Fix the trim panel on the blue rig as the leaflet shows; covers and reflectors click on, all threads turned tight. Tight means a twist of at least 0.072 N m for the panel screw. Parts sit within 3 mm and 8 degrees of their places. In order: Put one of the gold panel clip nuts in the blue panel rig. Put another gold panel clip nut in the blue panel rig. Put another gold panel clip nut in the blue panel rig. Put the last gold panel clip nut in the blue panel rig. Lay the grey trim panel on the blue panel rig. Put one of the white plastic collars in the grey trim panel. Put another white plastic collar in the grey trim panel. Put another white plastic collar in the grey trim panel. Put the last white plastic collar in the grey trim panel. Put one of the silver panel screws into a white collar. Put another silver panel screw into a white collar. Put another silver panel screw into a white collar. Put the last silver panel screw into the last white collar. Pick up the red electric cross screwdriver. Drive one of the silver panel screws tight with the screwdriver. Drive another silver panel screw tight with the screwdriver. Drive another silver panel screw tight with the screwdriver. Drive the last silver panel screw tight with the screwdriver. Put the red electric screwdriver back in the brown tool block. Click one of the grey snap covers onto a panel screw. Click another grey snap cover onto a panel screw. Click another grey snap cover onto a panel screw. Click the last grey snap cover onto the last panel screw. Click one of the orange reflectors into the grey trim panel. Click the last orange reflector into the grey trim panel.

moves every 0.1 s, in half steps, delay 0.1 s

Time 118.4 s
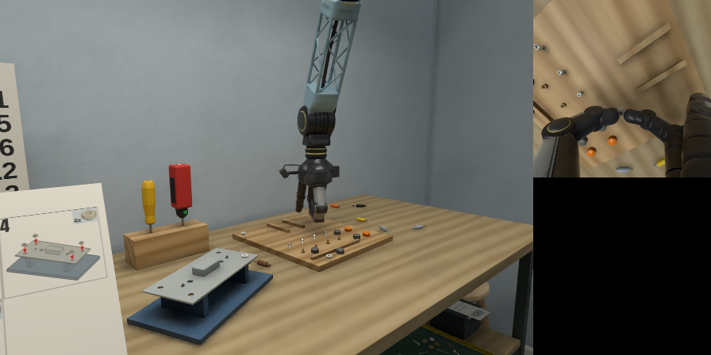C511 R533577513500600500492500600006t500483658i530614666m500512661r470611667e553410455

R448444428498484499500
R432472405498482499500
R424494395499480497500
R423500392499478497500
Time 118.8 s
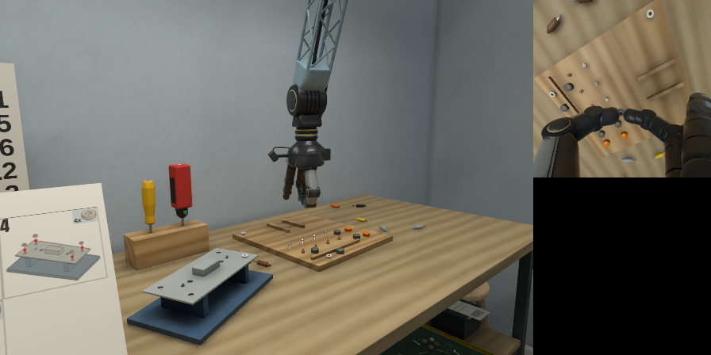C511 R523566500500600500481500598006t500483658i530613666m500512661r470611667e547396448

R425500393498476499500
R426500396500474500500
R426500396498472499500
R423502392498472499500
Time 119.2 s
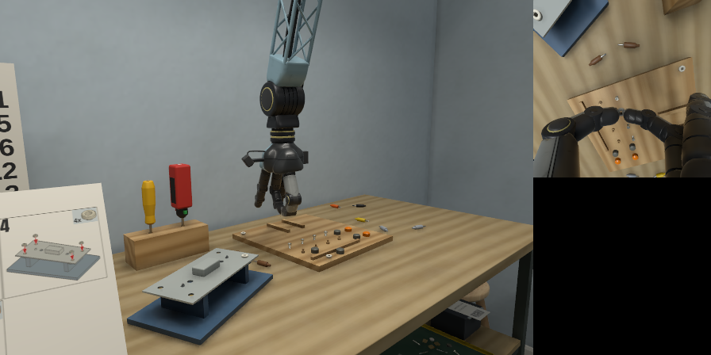C511 R507565478501600500465500594006t500483658i530613666m500512661r470611667e534392436

R425500393498472499500
R425500393500472500500
R424498395499472502500
R424500395499474502500
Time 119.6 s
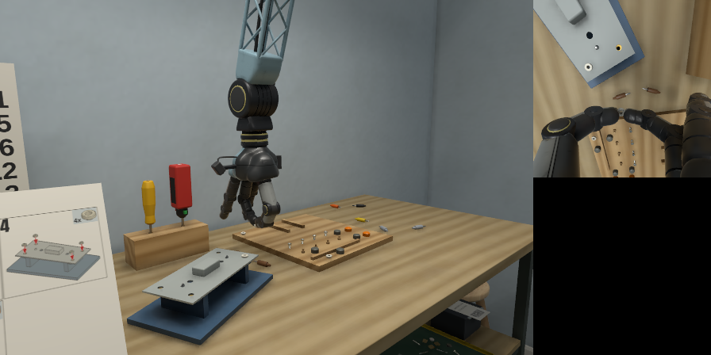C511 R491566456501600500446501584006t500483658i530613666m500512661r470611667e522390423

R426500396500474500500
R427500394500474500500
R425500393500476500500
R426500396500478500500
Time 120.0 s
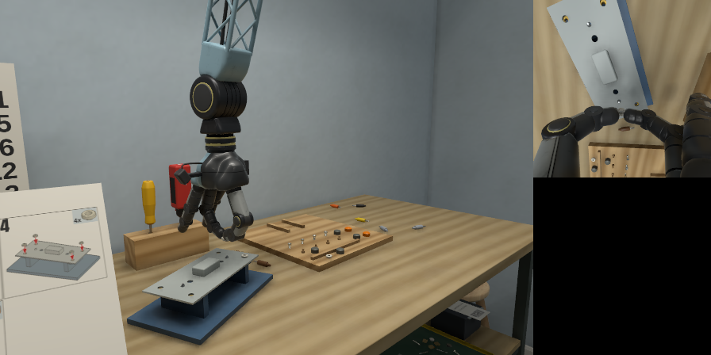C511 R476566434501600500431501572006t500483658i530613666m500512661r470611667e511389409

R428500399498480499500
R434502406500484500500
R445508420500488500500
R457516437500490500500
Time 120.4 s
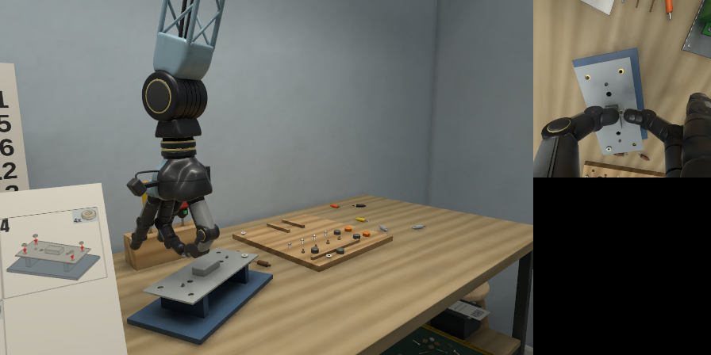C511 R461566414501600500421501562006t500483658i530613666m500512661r470611667e503391393

R475526464
R489530486499498502500
R498520499
hold
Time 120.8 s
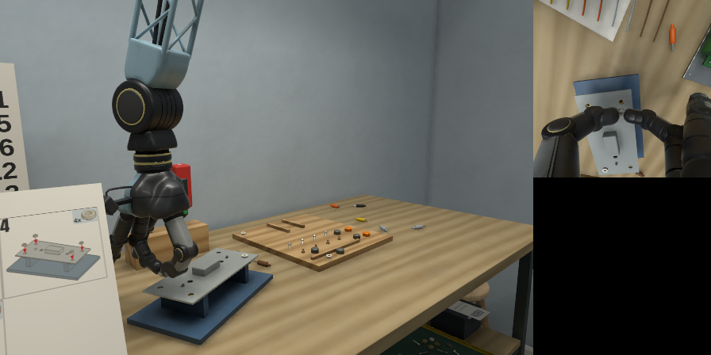C511 R455571405501600500419501558006t500483658i530613666m500512661r470611667e498396386

R500500500
hold
hold
hold
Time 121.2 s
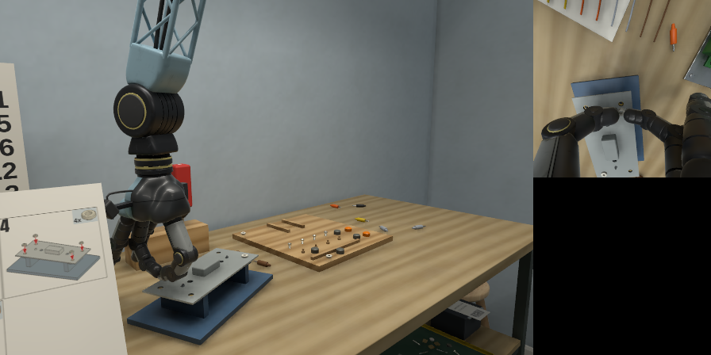C511 R454572405501600500419501558006t500483658i530613666m500512661r470611667e498397387

hold
R499502497
R498506495
R496508494
R496508494
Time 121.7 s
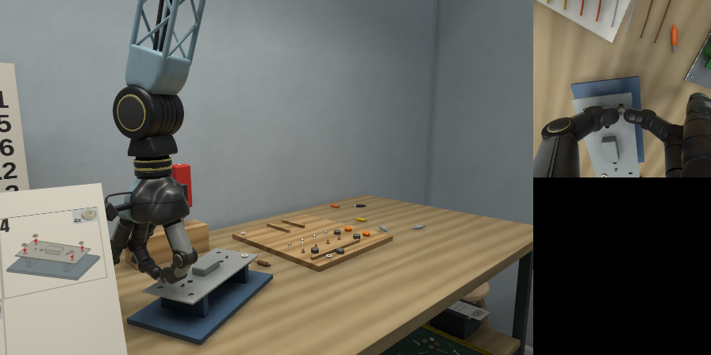C511 R454572404501600500419501558006t500483658i530613666m500512661r470611667e498397387

R497508496
R501508498
R500508500
R500508500
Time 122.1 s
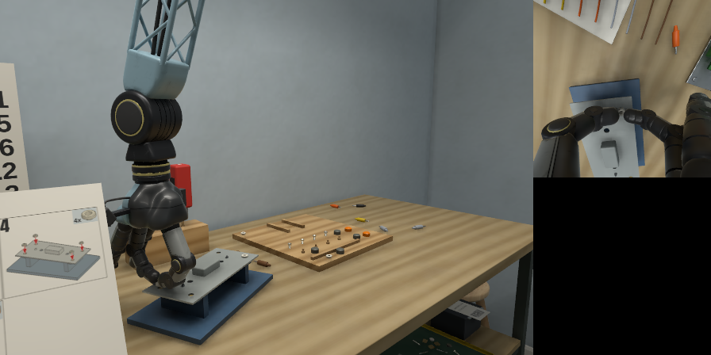C511 R454574403501600500419501558006t500483658i530613666m500512661r470611667e497399386

R500508500
R502506501
R502504501
hold
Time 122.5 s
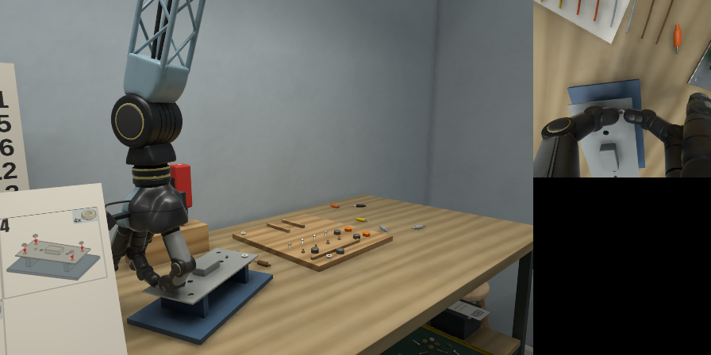C511 R454575403501600500419501558006t500483658i530613666m500512661r470611667e497400386

hold
R500504500
hold
R501504498
hold
R503504499
hold
R504504502
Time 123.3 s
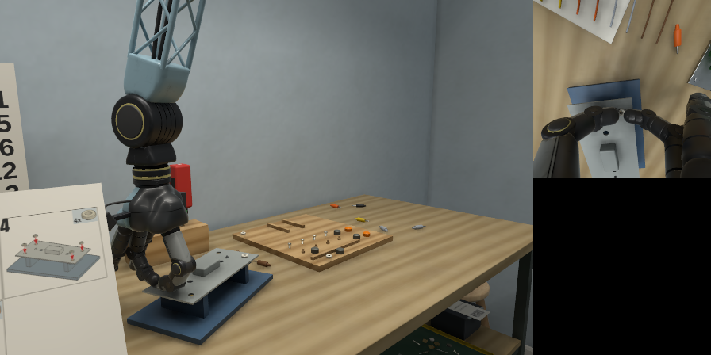C511 R454575403501600500419501558006t500483658i530613666m500512660r470611667e497400386

R503504504
R501504503
R499504502
R497504501
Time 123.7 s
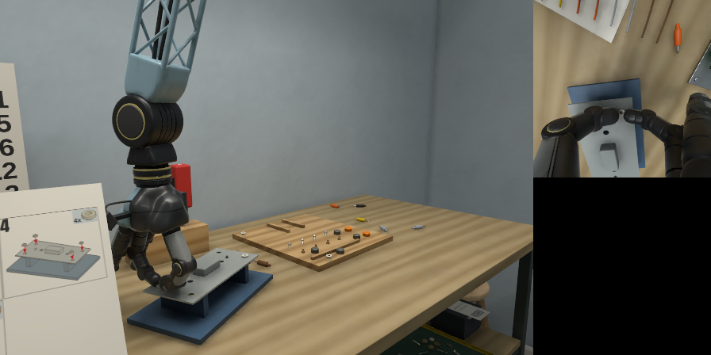C511 R454575404501600500419501558006t500483658i530613666m500512660r470611667e497400387

R496504498
R497504496
R500504496
R502504496
hold
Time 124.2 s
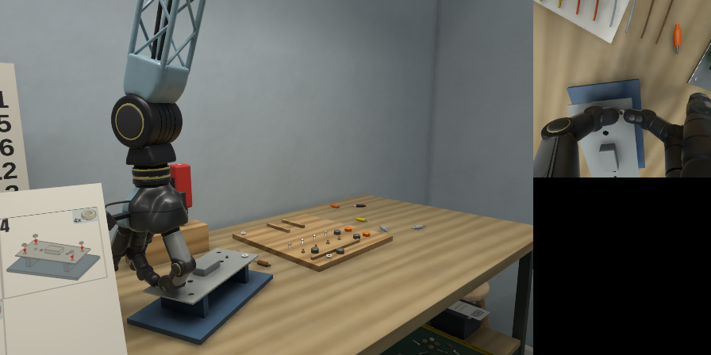C511 R454575403501600500419501558006t500483658i530613666m500512660r470611667e497400386

R503504499
R502504501
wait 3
R500500500
hold
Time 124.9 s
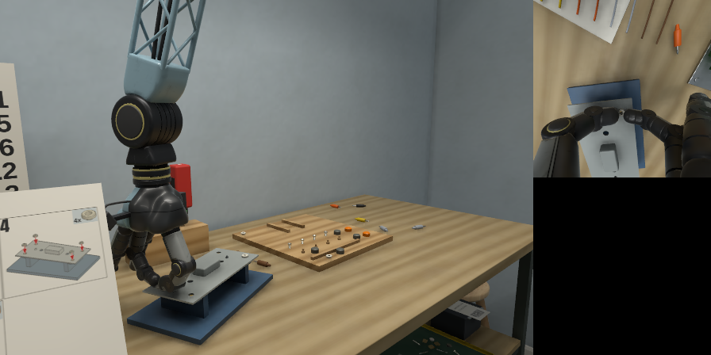C511 R454575403501600500419501558006t500483658i530613666m500512660r470611667e497400386

hold
hold
Rt500502500i500502499m500497499
Rt500501500i500501500m500499500
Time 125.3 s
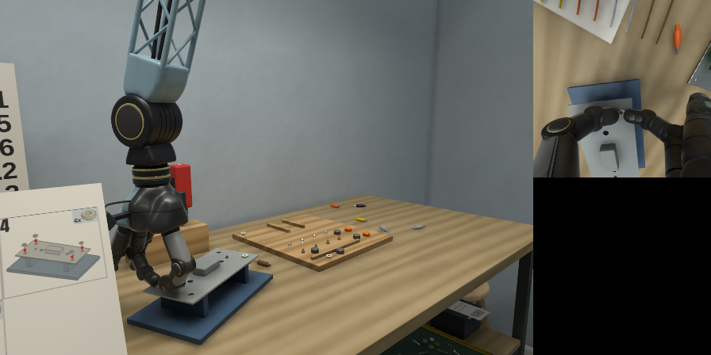C511 R454575403501600500419501558006t500483658i530613666m500512661r470611667e497400386

Rt500499500m500501500
hold
Rt500498500m500502500
Rt500498500
Rt500495500m500505500
Rt500494500m500506500
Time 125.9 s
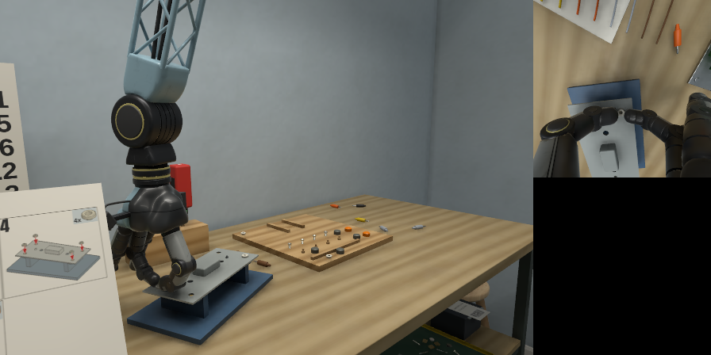C511 R454575403501600500419501558009t500481658i530613667m500514660r470611667e497400386

hold
Rt500496500m500502500
R500492500
R500472500t500501500
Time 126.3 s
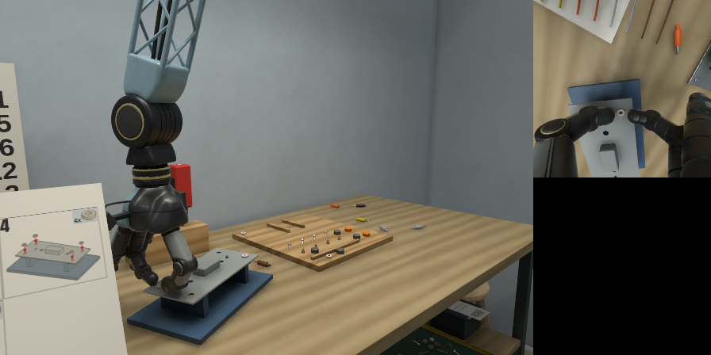C511 R454575403501600500419501558019t500476658i530613667m500518660r470611667e497400386

R505448507t500503500i500504497r500505497
R520430523500502500500t500504500i500507494r500509494
R538428545500508500500i500509492r500509494
R558440570500514500500i500508493r500508494
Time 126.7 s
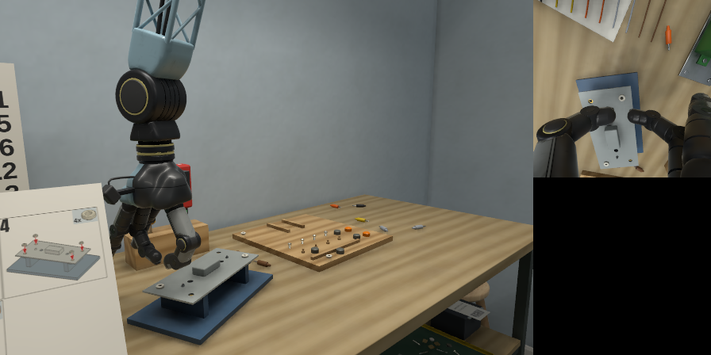C511 R456564406500600500419500559017t500479658i530616665m500518660r470617663e500392387

R570454586498518499500i500509492r500505496
R575462593498520499500i500507494r500503497
R577464594501522498500i500503497r500502498
R578464593501526498500i500505496
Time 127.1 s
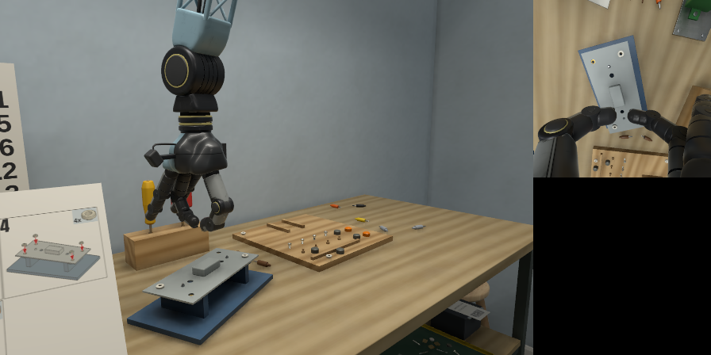C511 R471555424500600500428500569016t500479658i530620661m500518660r470623658e510380398

R575464594500528500500
R572468599498528499500i500505496
R563478605499528497500i500504496
R538498611501530498500i500502498
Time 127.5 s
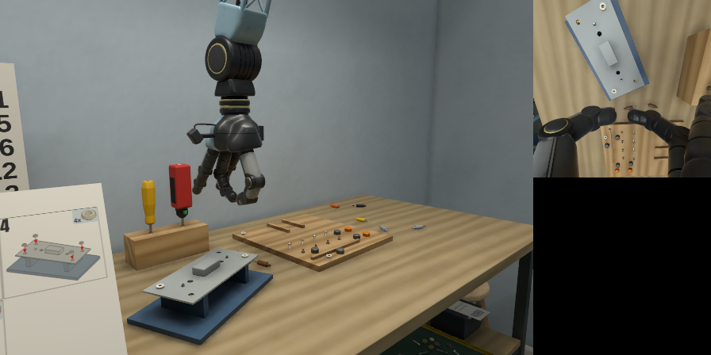C511 R486547444500600499443501582016t500479658i530623658m500518660r470624657e521373410

R514518615500530500500
R494534619500530500500
R484540621500528500500
R478542616502528501500
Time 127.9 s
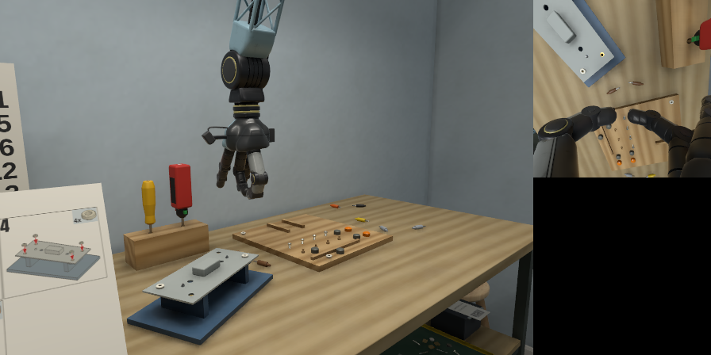C511 R488552468501600499462501593016t500479658i530625657m500518660r470624657e525381422

R478542616502526501500
R480542617502524501500
R480546612502522501500
R481554600502520501500
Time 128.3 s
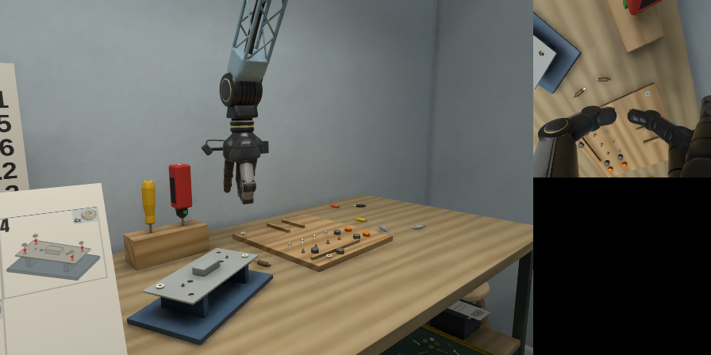C511 R484561492501600498480502598016t500479658i530625657m500518660r470624657e525399431

R484564579504516502500
R489572550504512502500
R495570524504508502500
R497556505
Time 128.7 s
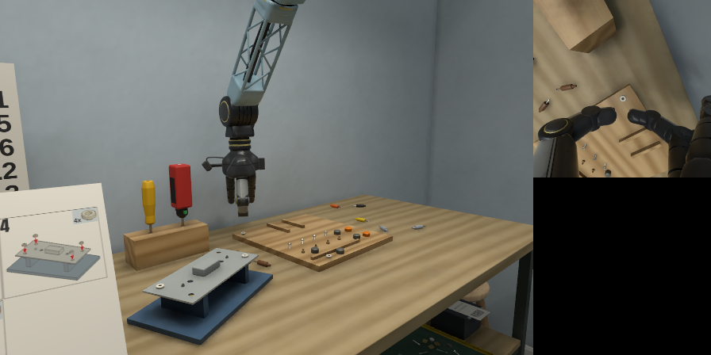C511 R482574507502600498491502600016t500479658i530625657m500518660r470624657e526422437

R497538501
R498518499501500503500
hold
R501500498
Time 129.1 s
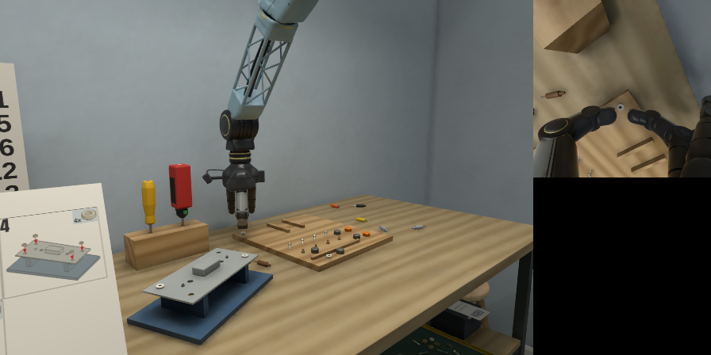C511 R481581507501600499492501600016t500479658i530625657m500518660r470624657e527431438

hold
hold
hold
R502506501
R502512501
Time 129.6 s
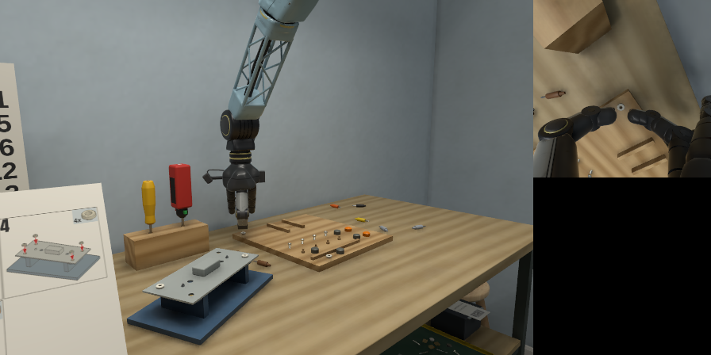C511 R481581507500600499492501600016t500479658i530625657m500518660r470624657e527431438

R503518499
R501518498
R500516500
R499510502
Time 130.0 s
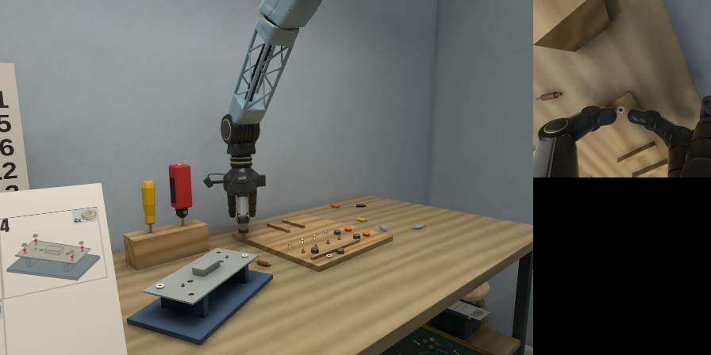C511 R482584507500600499492501600016t500479658i530625657m500518660r470624657e527434439

R500506500
hold
hold
hold
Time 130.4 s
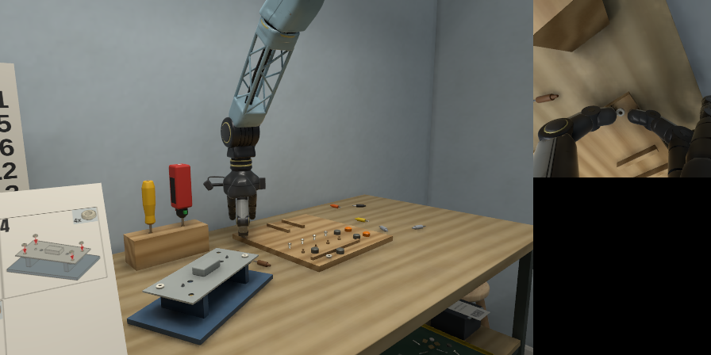C511 R482586507500600499492501600016t500479658i530625657m500518660r470624657e527436439

Rt500502500m500498500
Rt500505500m500495500
Rm500495500
Rt500504500m500495500
Rt500504500m500495500
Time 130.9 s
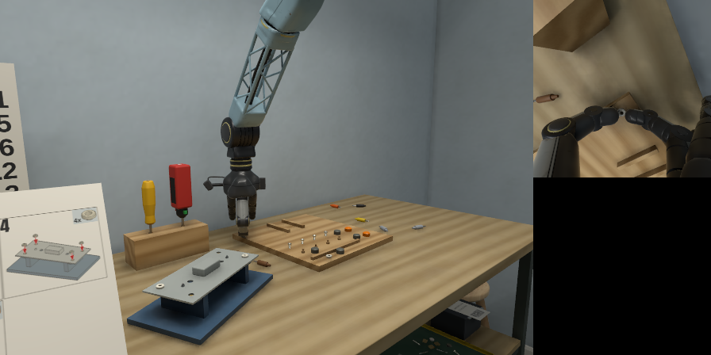C511 R482586507500600499492501600007t500483658i530625657m500514660r470624657e527435439

Rt500501500m500498500
Rt500500499i500498502m500497498r500498502
Ri500494505r500493506
Rt500502498i500493506m500495497
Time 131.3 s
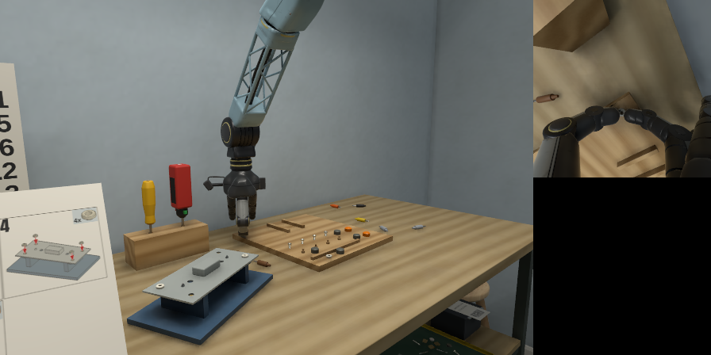C511 R482586507500600499492501600006t500484658i530624658m500513661r470623658e527435439

R500496500i500494505m500496498r500493506
R500492500i500494504r500494504
R500486500
R500478500i500496503r500498501
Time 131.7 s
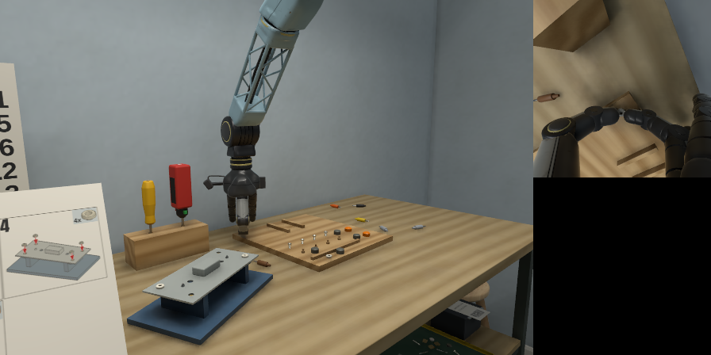C511 R482585507500600499492501600006t500483658i530615665m500512660r470614666e527435439

R500462500i500497502r500497502
R502444496500498500500
R508428479500492500500
R518422458501486498500
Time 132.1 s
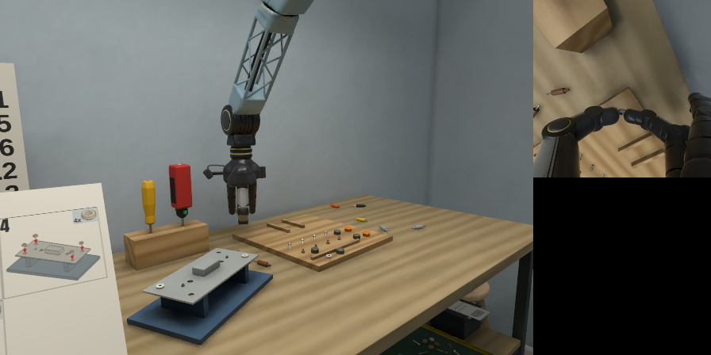C511 R482576507500600500491500600006t500483658i530611667m500512660r470611667e527427438

R531442426499480497500
R539470399498474499500
R537492385498470499500
R528496381499468497500
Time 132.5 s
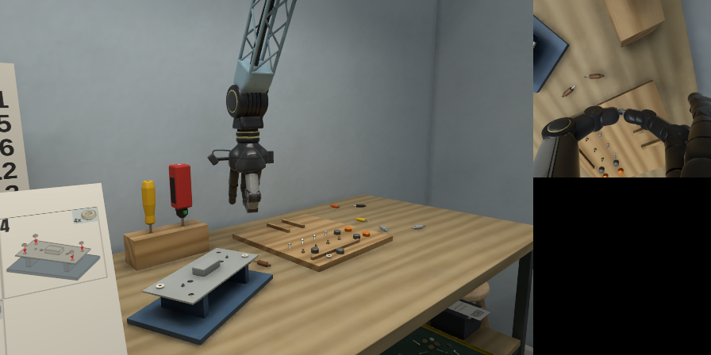C511 R489566490500600500475500597006t500483658i530611667m500512660r470611668e527405434

R508500377499466497500
R490500378498466499500
R474502379498464499500
R468500382499464497500
